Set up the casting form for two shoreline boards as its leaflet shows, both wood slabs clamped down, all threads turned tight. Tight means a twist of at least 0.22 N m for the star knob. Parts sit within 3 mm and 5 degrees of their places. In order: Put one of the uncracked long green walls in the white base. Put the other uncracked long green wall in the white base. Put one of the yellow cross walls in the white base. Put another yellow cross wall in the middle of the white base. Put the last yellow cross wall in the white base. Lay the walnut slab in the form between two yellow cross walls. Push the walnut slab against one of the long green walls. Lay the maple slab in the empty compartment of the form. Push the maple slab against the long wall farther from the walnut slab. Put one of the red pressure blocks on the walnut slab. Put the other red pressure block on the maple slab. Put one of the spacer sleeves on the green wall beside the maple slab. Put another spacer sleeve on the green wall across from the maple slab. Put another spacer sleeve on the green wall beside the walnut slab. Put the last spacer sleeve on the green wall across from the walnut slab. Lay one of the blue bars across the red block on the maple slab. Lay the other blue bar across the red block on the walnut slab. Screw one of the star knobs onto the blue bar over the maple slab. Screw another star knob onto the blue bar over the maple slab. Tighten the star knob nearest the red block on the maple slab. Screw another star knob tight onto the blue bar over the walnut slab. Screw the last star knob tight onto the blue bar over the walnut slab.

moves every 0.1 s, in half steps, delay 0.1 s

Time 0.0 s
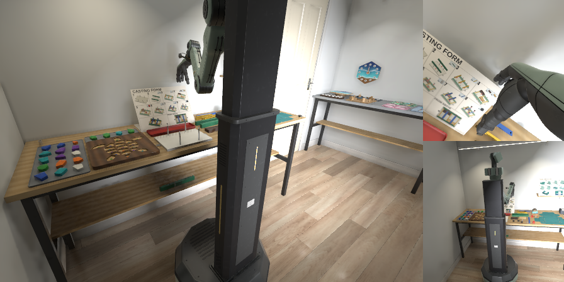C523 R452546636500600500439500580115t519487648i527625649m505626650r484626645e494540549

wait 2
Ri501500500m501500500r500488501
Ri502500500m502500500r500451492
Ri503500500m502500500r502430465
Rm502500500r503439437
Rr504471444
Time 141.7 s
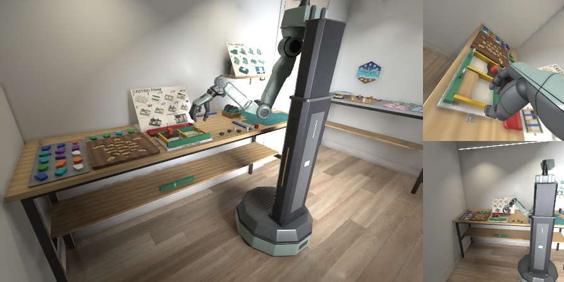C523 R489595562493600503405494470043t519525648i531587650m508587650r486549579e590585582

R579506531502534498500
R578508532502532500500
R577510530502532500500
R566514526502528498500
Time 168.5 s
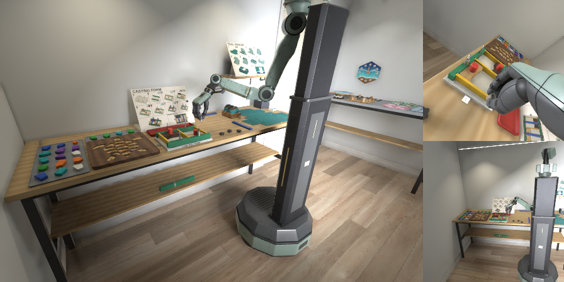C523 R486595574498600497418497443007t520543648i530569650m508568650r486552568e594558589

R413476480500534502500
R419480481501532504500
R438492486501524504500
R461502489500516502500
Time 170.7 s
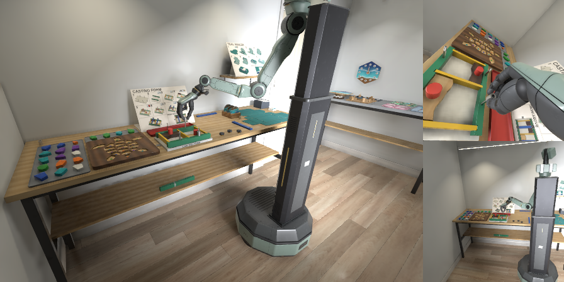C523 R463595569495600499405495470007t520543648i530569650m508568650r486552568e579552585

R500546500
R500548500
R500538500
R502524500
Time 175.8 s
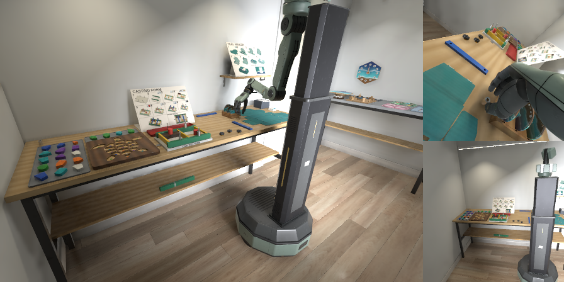C523 R566609659496600497421495439030t519532648i531580650m508581650r486549580e616560602

R500534500t500505500i500496500m500495500
R498532500502502500500m500495500
R498524500t500504500i500496500m500495500
R500516500500500500500t500503500i500496500m500495500
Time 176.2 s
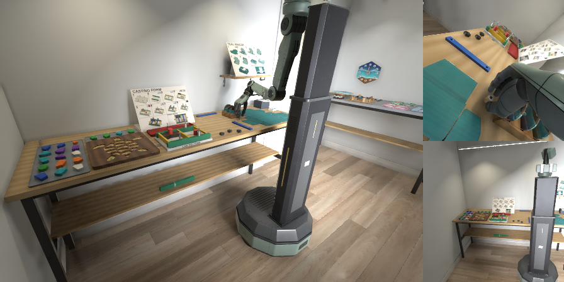C523 R566615659496600497420496440021t519536648i531577650m508576650r486549580e617560602

R500510500t500503500i500496500m500495500
Rt500504500i500496500m500495500
Rt500504500i500496500m500495500
Rt500504500i500496500m500495500
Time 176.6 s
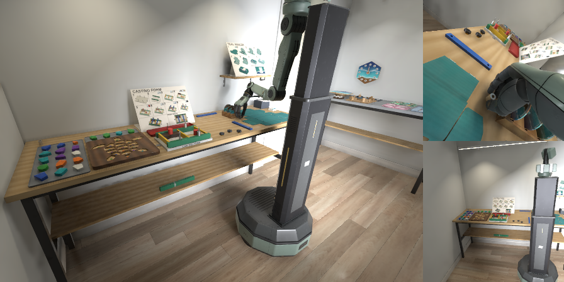C523 R566617659496600497420495440013t520539649i531573650m508571650r486549580e617560602

Rt499500500i499500500m500499500
Rt500505498i499499499m500498498r500500499
R500498498t501510497i499496499m499497498r500500496
R490488490t502513496i499494498m499495497
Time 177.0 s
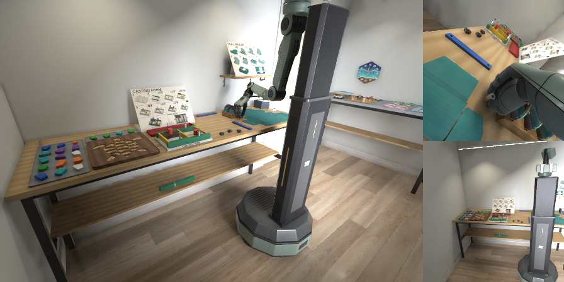C523 R566617659496600497420495440011t519540649i530572650m508568650r486549580e617560602

R475476478r500500496
R452472461t501508498i499493498m500497499r500500497
R432474444t501506498m500499500r500500497
R424478435t501507498r500501497
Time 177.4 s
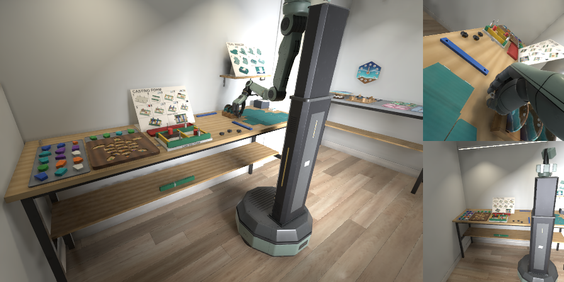C523 R560613654497600497420496440007t519543648i531572650m508566648r486549575e616560599

R422482434t501509498m500498500r500501497
R422482434t501510497i499493497m500497499r500501497
R420482434t502511497i499492497r500501497
R420482434r500501497
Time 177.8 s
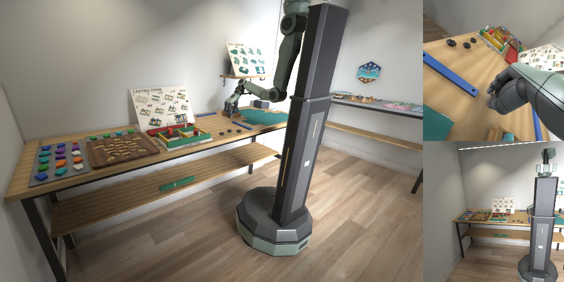C523 R543609639497600498420497440007t519543648i531571650m508566649r486550571e616561594

R420482434
R420482436r500501498
R420482436
R420482434
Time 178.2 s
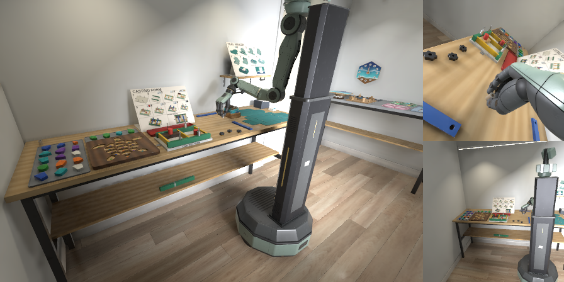C523 R525605625497600498420497440006t519543648i531571650m508566649r486551568e613561593

R420484434
R420482434
R420482434
R420482434
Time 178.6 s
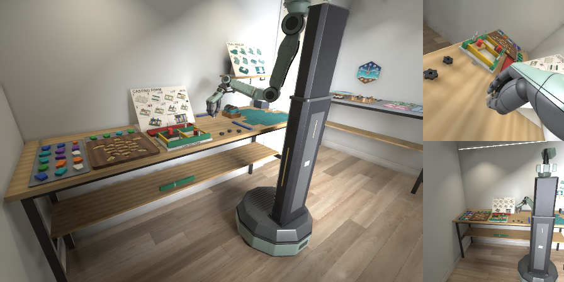C523 R505600608497600498420496440006t519543648i531571650m508566649r486551567e603559594

R420482434
R420482436
R420482436
R420482434
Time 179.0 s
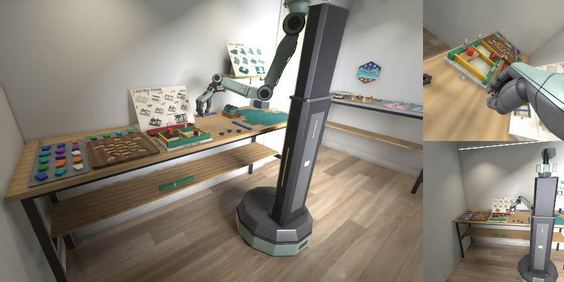C523 R490597595497600498420496440006t519543648i531571650m508566649r486551567e593557594

R420482434
R418482435
R420482434
R420482436
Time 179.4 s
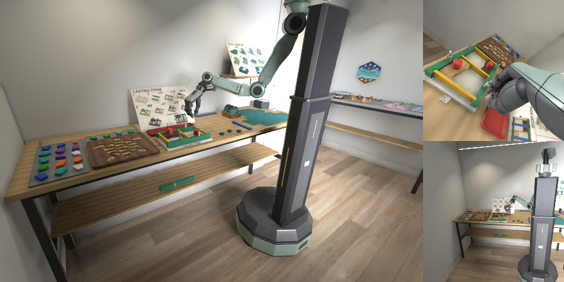C523 R472593580497600497420496440006t519543648i531571650m508566649r486551567e579552592

R420482436
R418480435
R420482434
R423488440
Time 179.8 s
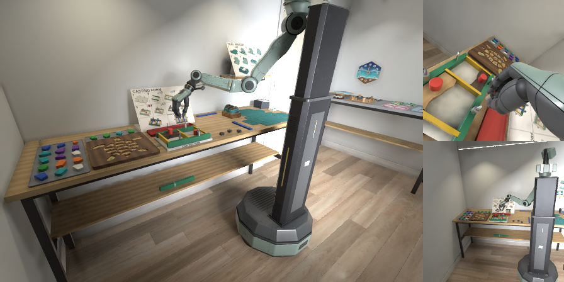C523 R455590565497600497420496440006t519543648i531571650m508566649r486551567e563543587

R428496443
R447508457t503510497i498491497m500498499
R469520476
R484518491
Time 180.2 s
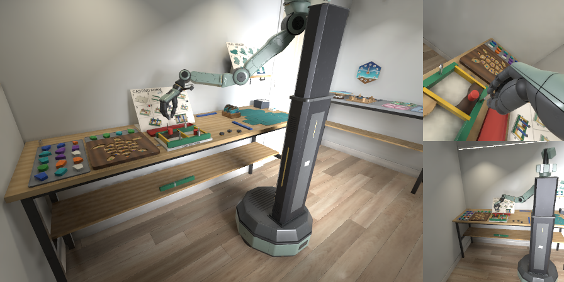C523 R440589553497600497420496440006t519543648i531571650m508566649r486551567e548530581

R494508499
R498502500t502509498i498492498m500499500
Rt502507498i498493498m501500500
hold
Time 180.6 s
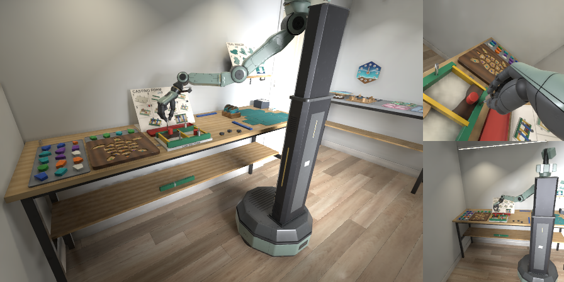C523 R437592551496600497420496440007t519543648i531571650m508566649r486551567e546528581

hold
hold
R500502502
R499506504498500498500
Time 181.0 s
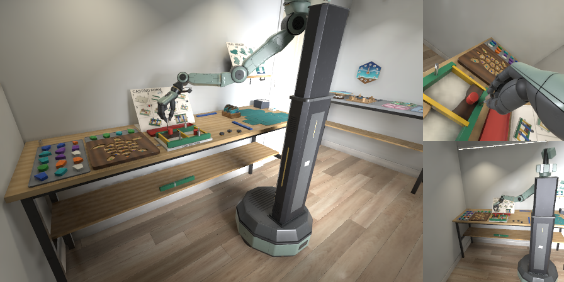C523 R437592551496600497420495440007t520542648i531571650m509566649r486551567e546528581

R499508504
R500510502
R500512500
R500512500
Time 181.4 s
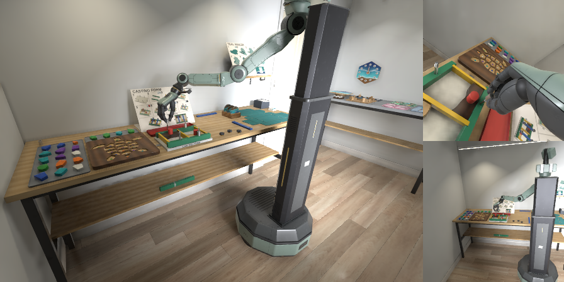C523 R437594552497600496420495440007t520542648i531571650m509566649r486551567e545527581

hold
hold
hold
R502524500
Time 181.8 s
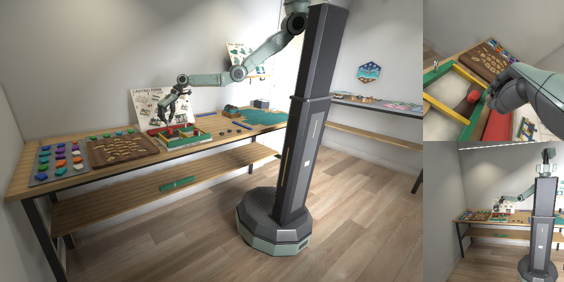C523 R437595552497600496420495440007t520542648i531571650m509566649r486551567e545526581

R502546500e487480498
R500548500
R502540500t502509497i498492497
R502526500t502510497i498491497m499498500
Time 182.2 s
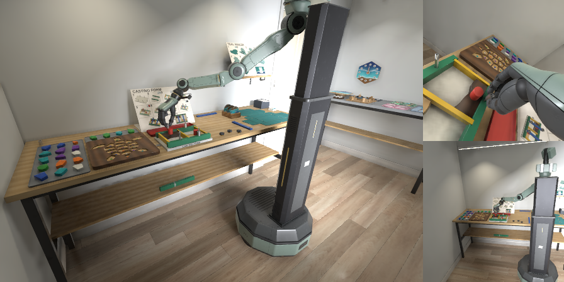C523 R437603552497600496420496440007t520543648i531571650m509567649r486551567e542522581

R502512500t503511497
R502504500t502508498i498492497m500499500
Rt502507499i499493498
R500502500t502508497i499492497
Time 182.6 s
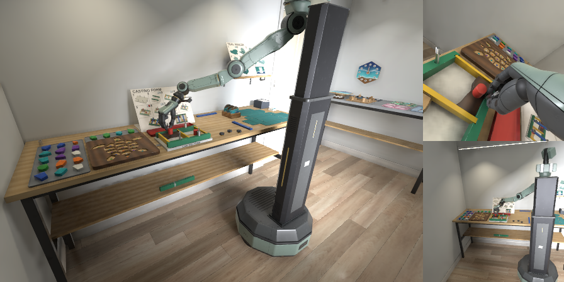C523 R437606552497600496420495440007t519543648i531571650m508566650r486551567e540520581

Rt503509497m500499499
Rt503511496i498491497m500498499
Rt502508498i498493498m500499500
R502500500t500503499i499498499
R502498500t500499500i501500500m500501500
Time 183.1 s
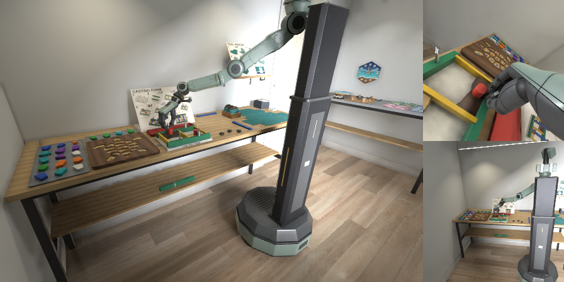C523 R437606552497600496420495440007t520543648i531571650m508566649r486551567e540520581

Ri500501500
Rt500499500m500501500
Rt500499500i500501500m500502500
R500494500t500497500i500503500m500504500
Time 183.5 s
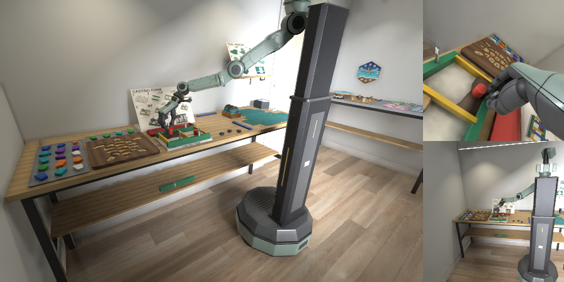C523 R437606552497600496420495440010t519541648i531573650m508567650r486551567e541521581

R500476500t500493500i500507499m500510500r500499504
R500458500t500491501i500509500m500515500r500499506
R509448502i500505500m500510500r500499508
R517444503m500504500r500499507
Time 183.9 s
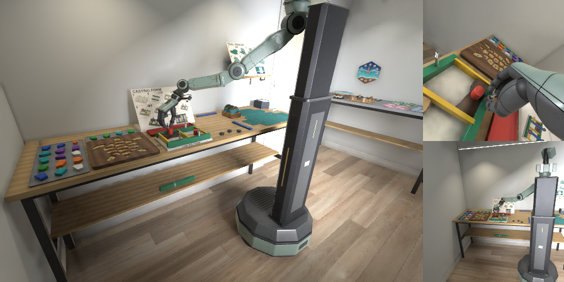C523 R437600552497600496420495440027t519534649i531581650m508580650r486550572e545526581

R521446504500500500500r500499506
R534460508r500499504
R557484511
R574500514
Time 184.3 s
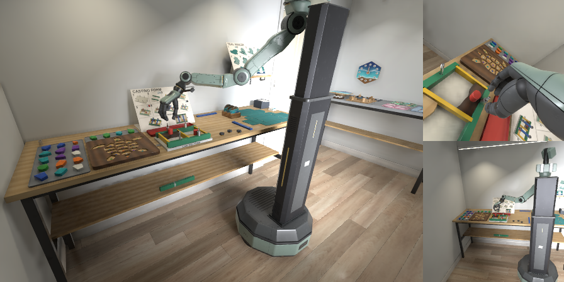C523 R443590553496600496420495440031t519531649i531581650m508581650r486549578e552533582

R585504516
R595508518
R603510518
R605512518
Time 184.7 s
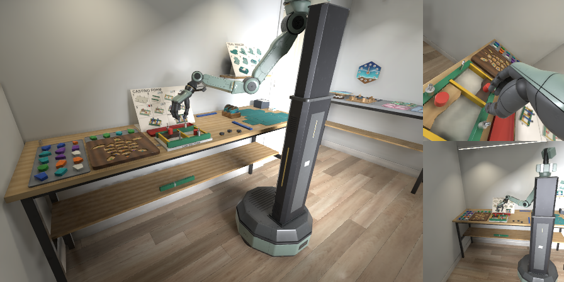C523 R461590556496600496420495440031t519531649i531581650m508581650r486549579e570546584

R605512518
R607512518
R607512518
R606512520
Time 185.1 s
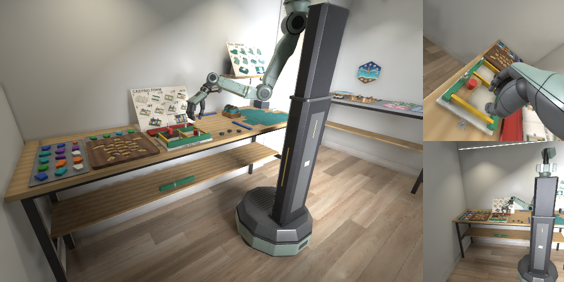C523 R485592560496600496420494440031t519531649i531581650m508581650r486549579e592556585

R606512520
R603514518
R584520514
R555526510
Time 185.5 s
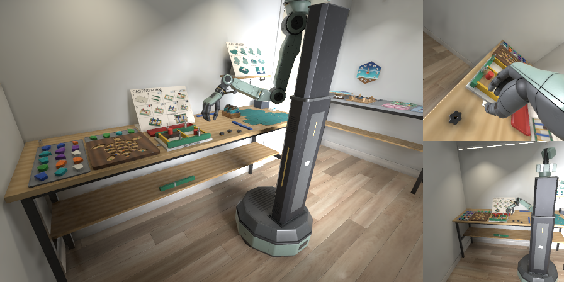C523 R508595565496600496420495440031t519531649i531581650m508581650r486549579e615561586

R527520505
hold
R500502500
hold
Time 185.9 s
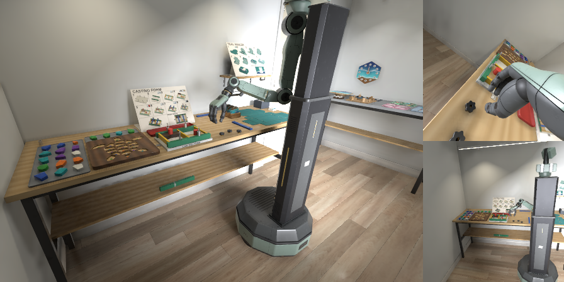C523 R516598566496600496420495440031t519531649i531581650m508581650r486549579e623561585

hold
B500500502
B500500505
B499500510
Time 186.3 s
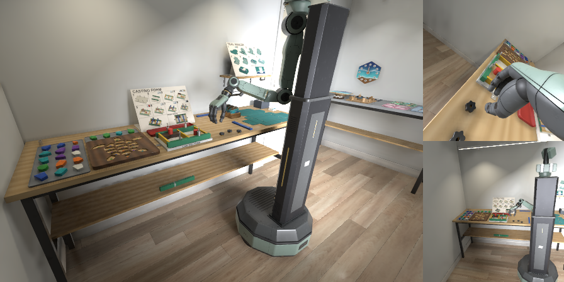C523 R516598566497600496421495439031t519531649i531581650m508581650r486549579e623561585

B499500515
B498500520
B498500524
B498500528
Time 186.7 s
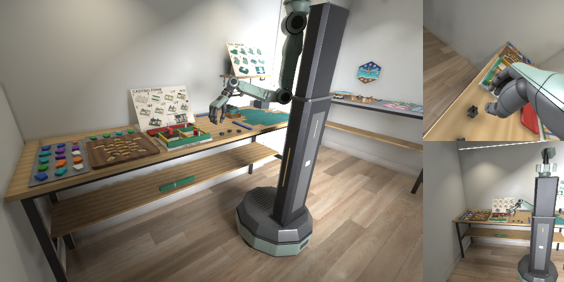C523 R517598559497600496424495436031t519531649i531581650m508581650r486549579e622561584

B498500533
B497500537
R500500498 B497500541
B497500544
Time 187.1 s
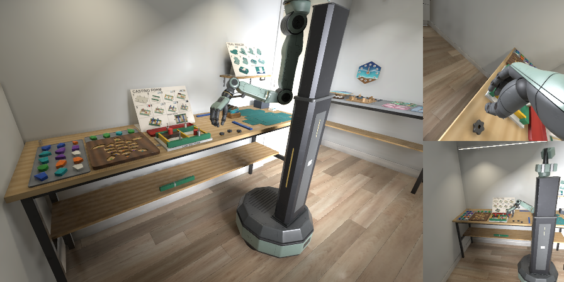C523 R519598548497600496430495429031t519531649i531581650m508581650r486549579e621561582

B496500548
B496500551
B496500554
B496500557
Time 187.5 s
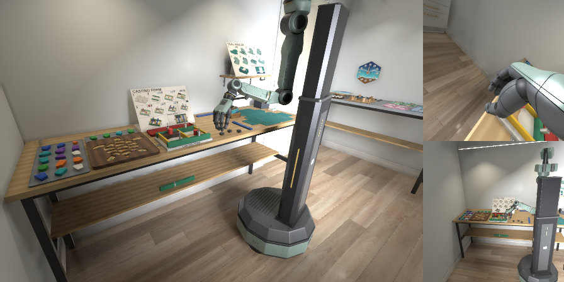C523 R524598530498600496441495419031t519531649i531581650m508581650r486549579e620561579

B495500560
B495500562
R502500500 B495500564
B495500565
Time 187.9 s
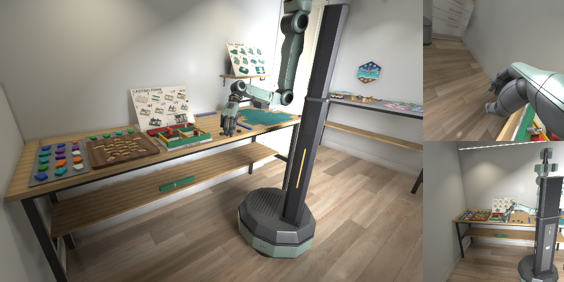C523 R534598509499600495457495410031t519531649i531581650m508581650r486549579e620561575

B495500567
B495500568
B495500569
B495500569
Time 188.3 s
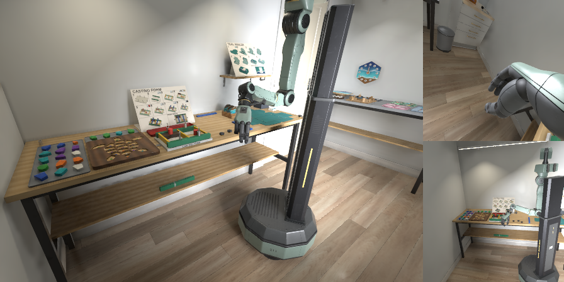C523 R550599488500600495477495403031t519531649i531581650m508581650r486549579e620561571

B494500569
B494500569
B495500569
B495500568
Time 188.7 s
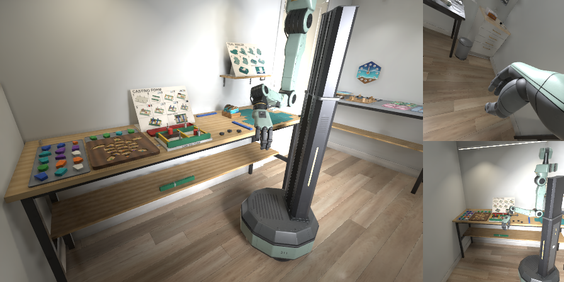C523 R571599470501600495498495400031t519531649i531581650m508581650r486549579e622561566

B495500567
R500500500 B495500565
B495500563
B495500562
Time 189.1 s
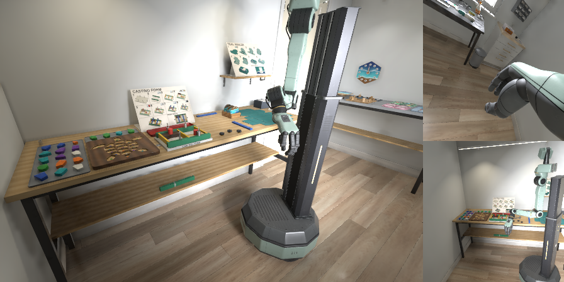C523 R594599458502600496519495402031t519531649i531581650m508581650r486549579e624561562

B495500560
B495500556
B496500553
B496500550
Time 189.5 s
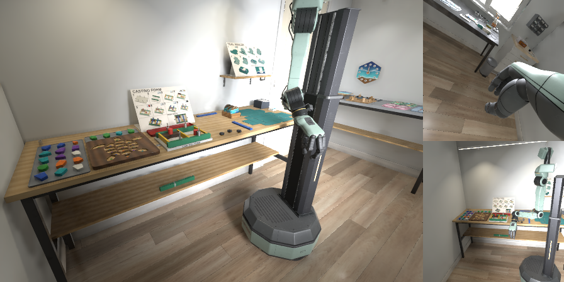C523 R617599451503600496537495407031t519531649i531581650m508581650r486549579e626561559

B496500547
B497500543
B497500540
R498500500 B497500535
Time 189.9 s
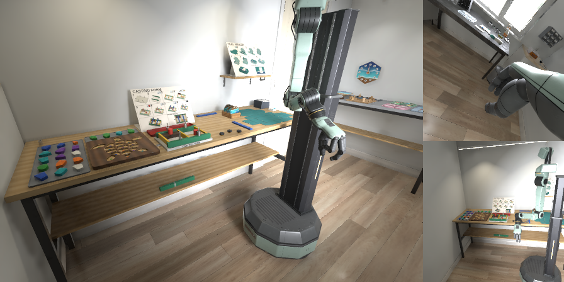C523 R635599448503600496550495414031t519531649i531581650m508581650r486549579e629561557

B497500531
B498500527
B498500523
B498500518
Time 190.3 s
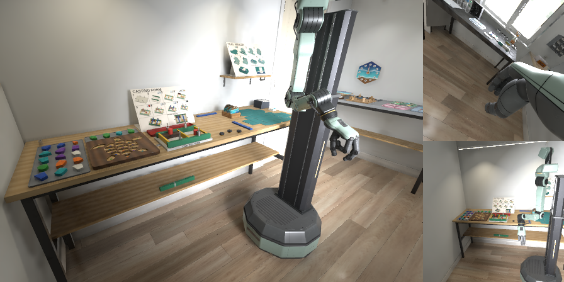C523 R648599448503600497558495419031t519531649i531581650m508581650r486549579e631561556

R498500500 B499500513
B500500509
hold
B501500500
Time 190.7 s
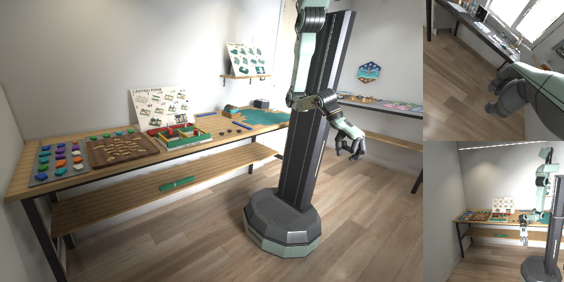C523 R653599449504600497562495422031t519531649i531581650m508581650r486549579e632561555

B504500499
B508500500
R498500498 B511500500
B515500499
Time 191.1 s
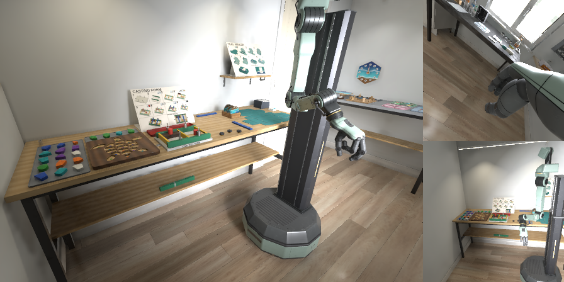C523 R652598448504600497562495422031t519531649i531581650m508581650r486549579e630561554

B519500499
B523500499
B526500499
B529500499
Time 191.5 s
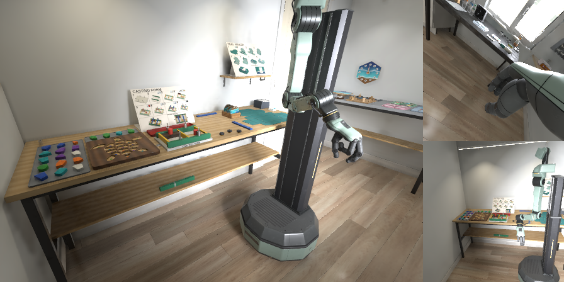C523 R644598442504600497562495422031t519531649i531581650m508581650r486549579e621561548

B532500499
B536500500
B539500500
B541500500
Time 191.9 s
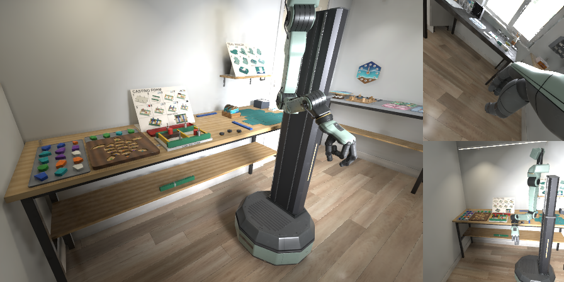C523 R634598435504600497562495422031t519531649i531581650m508581650r486549579e611561541

B544500500
B547500501
B550500501
B552500501
